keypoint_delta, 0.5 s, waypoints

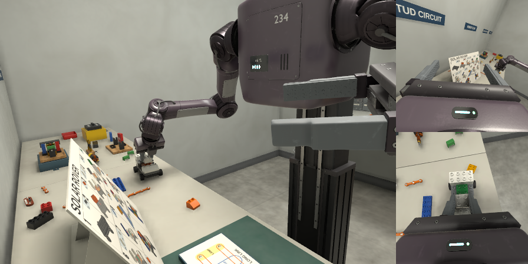R -237 348 992, -31 76 57, 88 0 48, 30. L 90 44 245, -92 7 39, 38 -16 91, 110. Base. Camera 1233, -1 25 97, 100 6 0

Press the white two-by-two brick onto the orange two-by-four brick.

R498507503527500514474500485 L500500500500500500500500500 B500500500
